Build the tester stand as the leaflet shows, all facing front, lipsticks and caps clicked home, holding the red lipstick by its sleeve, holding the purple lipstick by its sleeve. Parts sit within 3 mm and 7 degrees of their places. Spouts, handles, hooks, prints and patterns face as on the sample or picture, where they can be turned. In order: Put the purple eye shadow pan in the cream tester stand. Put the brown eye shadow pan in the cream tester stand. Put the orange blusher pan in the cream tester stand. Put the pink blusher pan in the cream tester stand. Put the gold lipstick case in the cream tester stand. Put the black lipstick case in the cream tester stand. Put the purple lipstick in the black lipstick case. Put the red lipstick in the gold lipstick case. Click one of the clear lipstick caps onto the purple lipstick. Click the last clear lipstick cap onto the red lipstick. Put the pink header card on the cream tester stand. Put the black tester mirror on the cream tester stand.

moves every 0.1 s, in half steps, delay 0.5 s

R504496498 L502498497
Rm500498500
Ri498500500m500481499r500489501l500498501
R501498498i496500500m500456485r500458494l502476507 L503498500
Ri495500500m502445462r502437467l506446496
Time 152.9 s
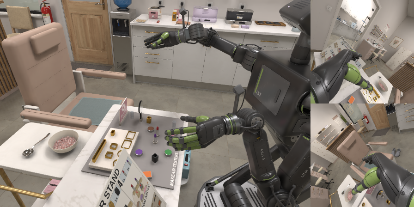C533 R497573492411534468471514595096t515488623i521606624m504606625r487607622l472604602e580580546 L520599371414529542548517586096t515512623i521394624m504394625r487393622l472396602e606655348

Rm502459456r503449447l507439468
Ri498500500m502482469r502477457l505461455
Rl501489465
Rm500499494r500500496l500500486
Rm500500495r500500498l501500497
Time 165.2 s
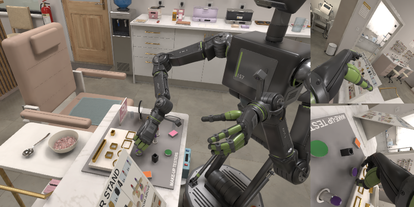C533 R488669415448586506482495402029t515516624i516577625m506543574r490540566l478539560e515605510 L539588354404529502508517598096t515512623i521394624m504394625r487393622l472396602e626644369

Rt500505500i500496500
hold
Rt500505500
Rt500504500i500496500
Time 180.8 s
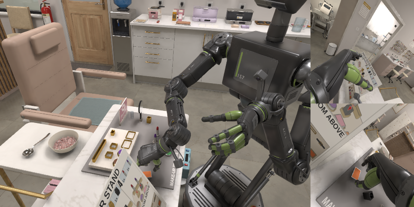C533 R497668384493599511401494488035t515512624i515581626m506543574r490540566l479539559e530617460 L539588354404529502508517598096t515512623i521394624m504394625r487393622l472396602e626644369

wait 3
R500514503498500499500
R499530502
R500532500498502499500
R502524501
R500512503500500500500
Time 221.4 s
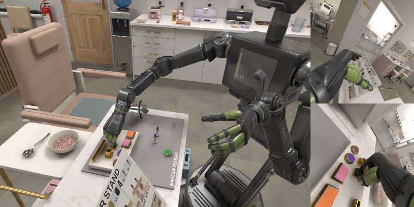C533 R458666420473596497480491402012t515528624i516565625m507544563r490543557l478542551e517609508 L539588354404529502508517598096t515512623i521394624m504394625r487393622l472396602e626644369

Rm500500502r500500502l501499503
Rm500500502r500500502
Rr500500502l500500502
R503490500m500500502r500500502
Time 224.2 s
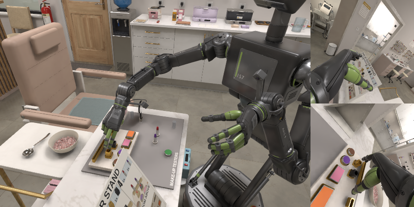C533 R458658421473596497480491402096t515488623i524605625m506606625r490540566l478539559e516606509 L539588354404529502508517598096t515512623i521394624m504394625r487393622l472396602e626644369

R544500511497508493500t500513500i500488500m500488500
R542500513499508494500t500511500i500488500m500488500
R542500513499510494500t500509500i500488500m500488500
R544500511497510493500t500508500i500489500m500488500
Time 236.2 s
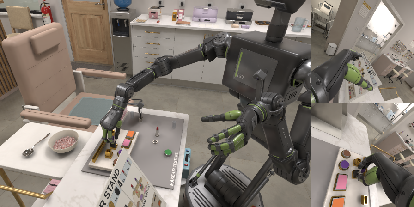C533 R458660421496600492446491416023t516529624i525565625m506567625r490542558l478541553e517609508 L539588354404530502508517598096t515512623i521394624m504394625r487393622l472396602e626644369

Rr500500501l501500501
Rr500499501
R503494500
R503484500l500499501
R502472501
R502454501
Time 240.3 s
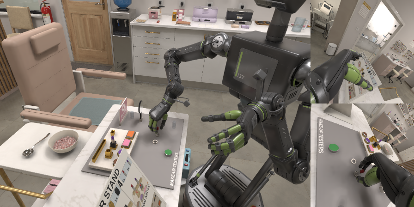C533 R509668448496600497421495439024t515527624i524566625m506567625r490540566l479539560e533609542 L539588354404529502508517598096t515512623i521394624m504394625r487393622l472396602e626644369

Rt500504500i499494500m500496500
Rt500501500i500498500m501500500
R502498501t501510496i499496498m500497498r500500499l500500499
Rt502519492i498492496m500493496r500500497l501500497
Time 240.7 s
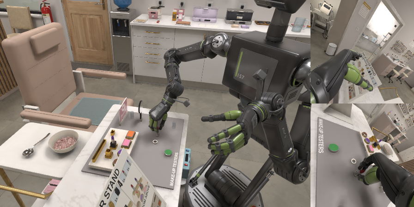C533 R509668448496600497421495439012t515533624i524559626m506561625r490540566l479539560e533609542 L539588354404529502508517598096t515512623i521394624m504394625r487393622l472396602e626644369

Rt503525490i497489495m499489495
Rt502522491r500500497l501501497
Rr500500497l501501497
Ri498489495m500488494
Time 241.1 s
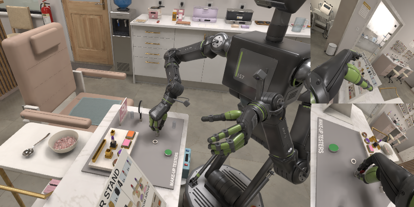C533 R509668448496600497421495439007t515535625i524555626m506558625r490540566l479539560e533609542 L539588354404529502508517598096t515512623i521394624m504394625r487393622l472396602e626644369

Rr500500497l500500498
hold
R503496500i497491496r500501497l500500498
R501484498
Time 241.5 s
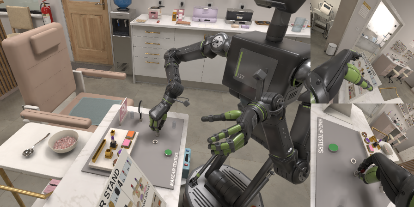C533 R509668448496600497421495439004t515538624i524555625m506559625r490540563l479539557e533609542 L539588354404529502508517598096t515512623i521394624m504394625r487393622l472396602e626644369

R498470496
R480466483r500501498l500501499
R460470467
R440474453502500501500
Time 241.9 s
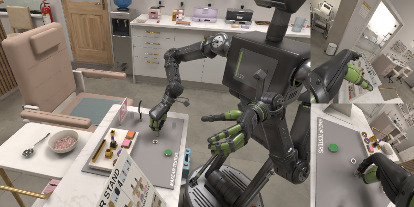C533 R509668448496600497421495439003t515538624i524553625m507559625r490540560l479540554e533609542 L539588354404529502508517598096t515512623i521394624m504394625r487393622l472396602e626644369

R427476444r499502499l500501499
R425476440
R424476442502500501500e466504433
R424474442e466498430
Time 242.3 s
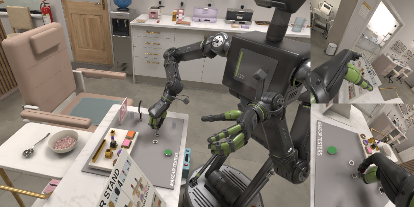C533 R507664447496600497421494439003t515538624i524554625m507559625r490541557l479540552e531608541 L539588354404529502508517598096t515512623i521394624m504394625r487393622l472396602e626644369

R424476442
R425476443500502500500
R424476442502502501500
R424476442
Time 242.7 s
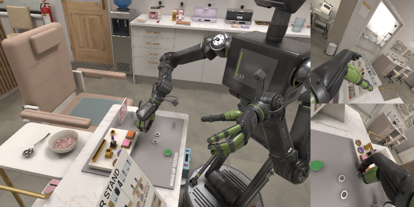C533 R493659436496600497421495439003t515538624i524554625m507559625r490543556l478542551e525611529 L539588354404530502507517598096t515512623i521394624m504394625r487393622l472396602e626644369

R425476443
R433478449
R445486457
R467504474
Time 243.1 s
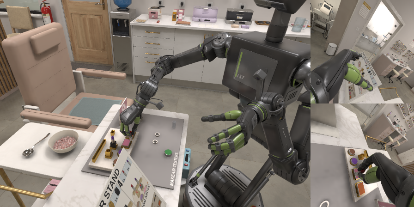C533 R476654423496600499421496439003t515538624i524554625m507559625r490543556l478542551e518611513 L539588354404529502507517598096t515512623i521394624m504394625r487393622l472396602e626644369

R487516491t503521491i498492497m499487493
R499516502
hold
hold
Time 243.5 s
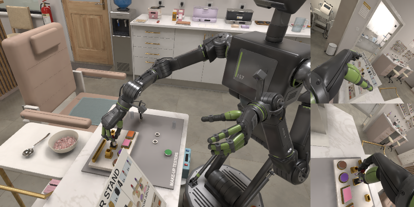C533 R460650411497600500421497439003t515538624i524554625m507559625r490543556l478542551e515607496 L539588354404529502507517598096t515512623i521394624m504394625r487393622l472396602e626644369

hold
R503500500
R504504501497500500500
R504508501496500502500
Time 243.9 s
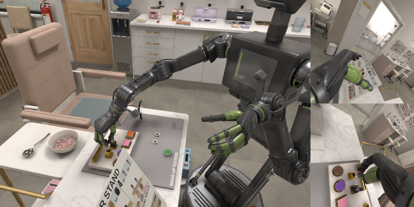C533 R455652407496600499421497439003t515538624i524554625m506559625r490543556l478542551e515607490 L539588354404529502508517598096t515512623i521394624m504394625r487393622l472396602e626644369

R504508501
R503512500
R503518500e502500497
R502522501
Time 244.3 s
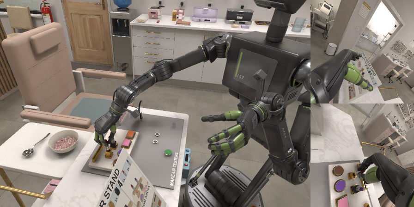C533 R455653407496600499421496439003t516538623i524554625m506559625r490543556l478542551e515607490 L539588354404529502508517598096t515512623i521394624m504394625r487393622l472396602e626644369

R502518501
R504512501
hold
R502500501
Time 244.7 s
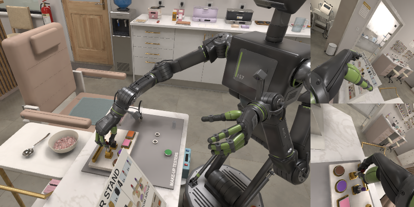C533 R455655407495600497421494440003t516538623i524554625m506559625r490543556l478542551e515609490 L539588354404529502508517598096t515512623i521394624m504394625r487393622l472396602e626644369

hold
hold
R502506501
R502512501
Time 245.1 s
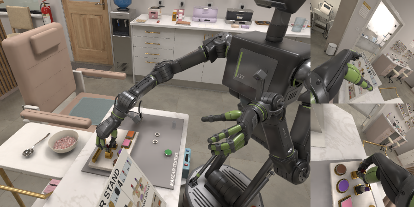C533 R455659407495600498421494440003t516538623i524554625m506559625r490543556l478542551e516610490 L539588354404529502508517598096t515512623i521394624m504394625r487393622l472396602e627644369

R503516502
R503522502
R502526504
R504530505
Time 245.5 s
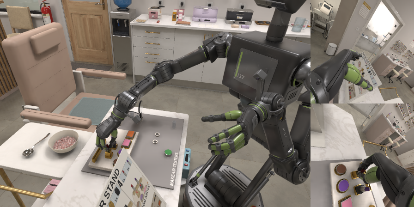C533 R455659407495600497421494440003t516538623i524554625m506559625r490543556l478542551e516610490 L539588354404529502508517598096t515512623i521394624m504394625r487393622l472396602e627644369

R504530505t502522491i498490496m499490496
R504530505
hold
hold
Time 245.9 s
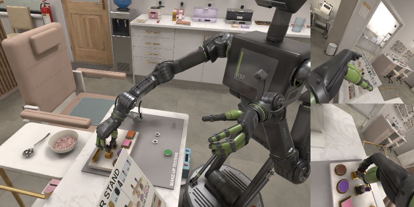C533 R455660407494600497421493440003t515538623i524553625m506558624r490543556l478542551e516610490 L540588354404529502508517598096t515512623i521394624m504394625r487393622l472396602e627644369

R502518504
R500510503
R500502503
R500496503
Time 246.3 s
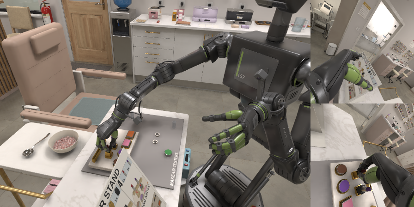C533 R455660407494600496421493440002t515539623i524552624m505559624r490543556l478542551e516610490 L540588354404529502508517598096t515512623i521394624m504394625r487393622l472396602e626644369

R500492503
R502488501
R502486501
R503484500t502519492m500487494
hold
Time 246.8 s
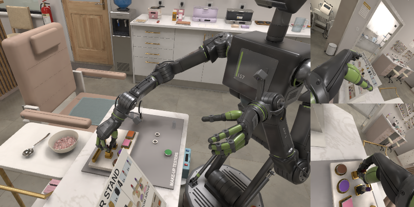C533 R455660407495600497421494439001t515539623i524551624m505559624r490543556l478542551e516610489 L539588354404529502508517598096t515512623i521394624m504394625r487393622l472396602e626644369

hold
hold
R502502501
R502506501
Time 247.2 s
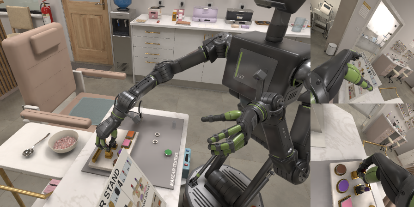C533 R455659407495600498421495439000t516540623i524551624m505560625r490543556l478542551e516610490 L539588354404529502508517598096t515512623i521394624m504394625r487393622l472396602e626644369

R502508501
R503508500t501514495i498495498m500489496
Rt500505498i499498499m500496498
Rt500499500i500501500m500501500
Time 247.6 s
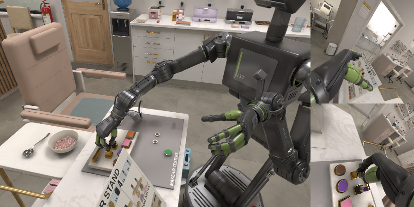C533 R455658407495600498421494440000t516540623i524551624m505560625r490543556l478542551e516609490 L539588354404529502508517598096t515512623i521394624m504394625r487393622l472396602e626644369

Rt500497500i501503500m500503500
Rt500496500i501505500m500505500
R502500501t500490501i501514501m501508500r500498504l500498504
Ri500513501m501506500r500499504l500499503
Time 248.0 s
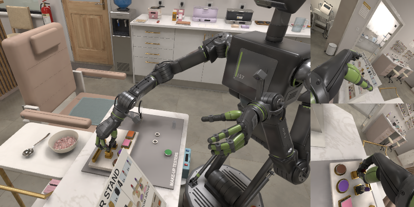C533 R455660407495600498421494440000t516540623i524551624m505560625r490543556l478542551e516610490 L539588354404529502508517598096t515512623i521394624m504394625r487393622l472396602e626644369

Ri499508501m501500500r500498507l501498506
Rl501499504
Rr500500504l500500503
Rr500500502l500500502
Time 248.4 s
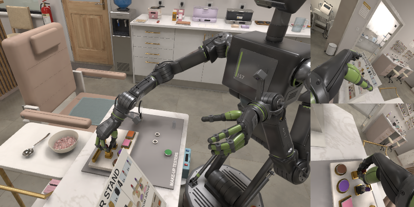C533 R455660407495600498421495440007t515537623i524554624m505564625r490543556l478542551e516610490 L539588354404529502508517598096t515512623i521394624m504394625r487393622l472396602e627644369

Rr500500502
hold
R502494501l501500501
R502484501r500500501
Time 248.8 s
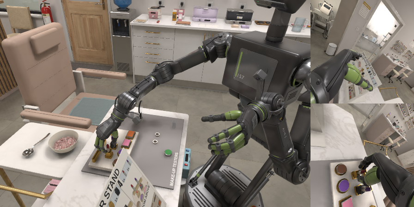C533 R455660407495600498421495440023t515528624i524566625m506567625r490540563l478539557e516610490 L539588354404529502508517598096t515512623i521394624m504394625r487393622l472396602e627644369

R502470501
R504450501
R509438504500498500500t500495500i500505500m500504500
R528448519500490500500
R551468538500484500500e496494565
R572490550500478497500e505502584
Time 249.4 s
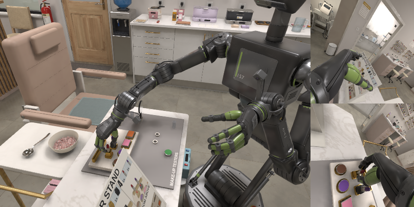C533 R455659407495600498421494440023t515528624i524565625m506566625r490540566l479539559e516610490 L539588354404529502508517598096t515512623i521394624m504394625r487393622l472396602e627644369

R584508558500474497500e513506590
R589514562501472498500
R589516562501472498500
R587516561500472497500
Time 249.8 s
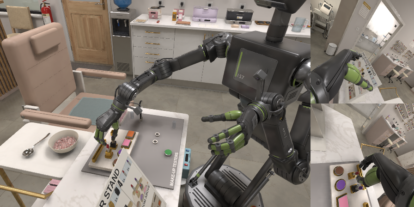C533 R457648408495600497422494437029t515525624i524569625m506569625r490540566l479539559e514607494 L539588354404529502508517598096t515512623i521394624m504394625r487393622l472396602e627644369

R589516562500472497500
R589514562500472497500
R589514562500470497500
R588514559501470498500
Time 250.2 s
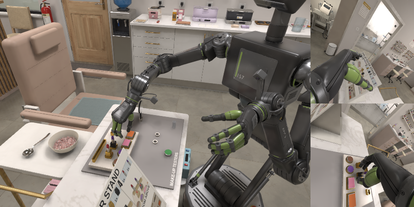C533 R474649420495600496435494424032t515523624i524570625m506570625r490540566l479539559e517607514 L539588354404529502508517598096t515512623i521394624m504394625r487393622l472396602e626644369

R588514559501472498500
R587514561500474497500
R587514561500472497500
R587514561501472498500
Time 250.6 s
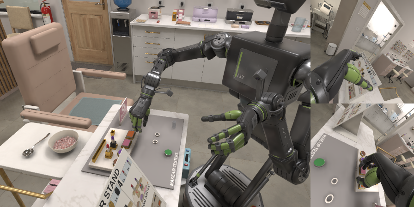C533 R492652434497600495451494413032t515523624i524570625m506570625r490540566l479539559e523605532 L539588354404529502508517598096t515512623i521394624m504394625r487393622l472396602e626644369

R585512559501474498500
R578512552500476497500
R563514542500478497500
R539520525
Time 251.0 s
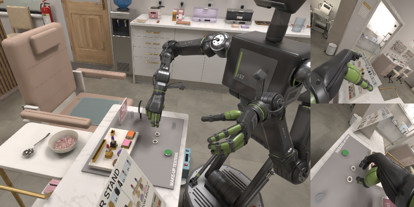C533 R510655447498600495471494405032t515523624i524570625m506570625r490540566l479539559e531597547 L539588354404529502508517598096t515512623i521394624m504394625r487393622l472396602e626644369

R518524510
R506518502
hold
hold
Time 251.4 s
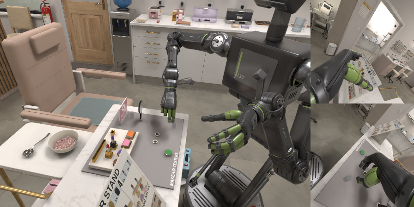C533 R528659459500600494490494401032t515523624i524570625m506570625r490540566l479539559e538585557 L539588354404529502508517598096t515512623i521394624m504394625r487393622l472396602e626644369

R503496500502498501500
hold
R501498498500500500500
hold
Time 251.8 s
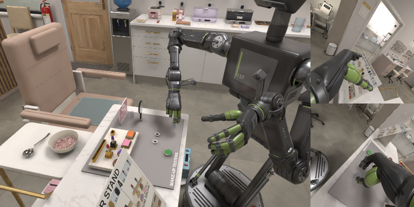C533 R533663463501600494495494400032t515523624i524570625m506570625r490540566l479539559e539584558 L539588354404530502508517598096t515512623i521394624m504394625r487393622l472396602e626644369

hold
R500508503499502502500
R498518503
R499528504
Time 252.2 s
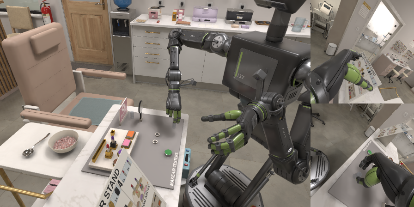C533 R533663463500600495496495400032t515523624i524570625m506570625r490540566l479539559e539584558 L539588354404529502508517598096t515512623i521394624m504394625r487393622l472396602e626644369

R502530501
R503526500
R501518498
R501508498
